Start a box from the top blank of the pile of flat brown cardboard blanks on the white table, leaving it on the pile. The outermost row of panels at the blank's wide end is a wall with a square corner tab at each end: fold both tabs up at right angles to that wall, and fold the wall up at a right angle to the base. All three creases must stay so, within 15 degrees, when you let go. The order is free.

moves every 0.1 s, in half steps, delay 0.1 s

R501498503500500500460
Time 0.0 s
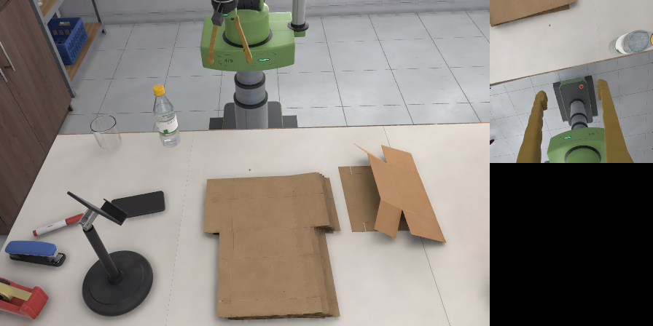C546 R484666513500600500400500502096e496543643

R497502496496506500460
R492510485491512500460
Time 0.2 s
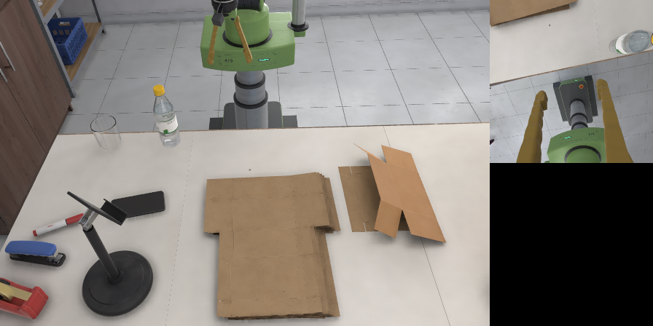C546 R484667512500600499400500503090e496543643

R488516471487520500460
R486522463483528498460
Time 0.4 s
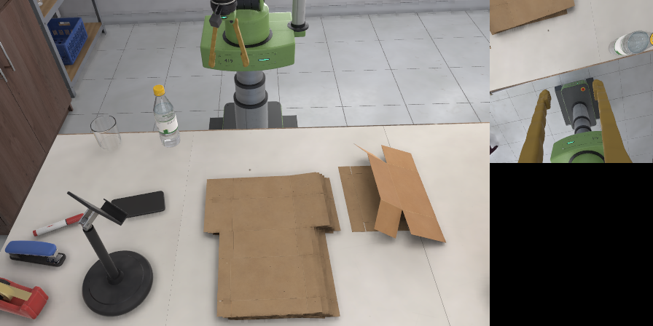C546 R483669509500600495401501511073e496543642

R485524460480530496460
R486524458480530496465
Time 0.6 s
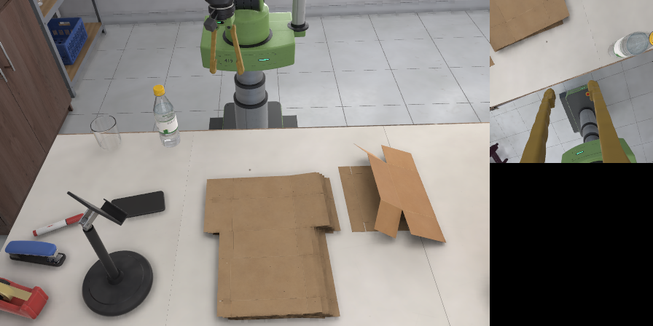C546 R481673503501599485403505525051e496543639

R485524460478530495500
R483524459479530493500
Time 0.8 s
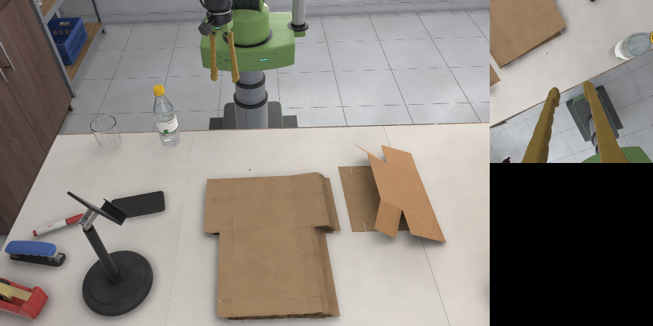C546 R479676498501597478407509535033e495543637

R483524459480530491500
R486524458480530491500
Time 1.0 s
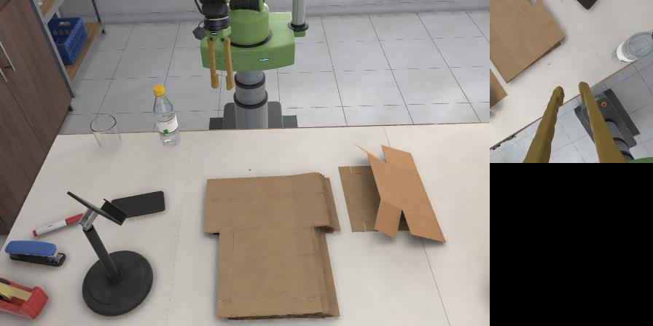C546 R477679493501596471412515545030e495543633

R487524461478530490500
R486524463479530489500
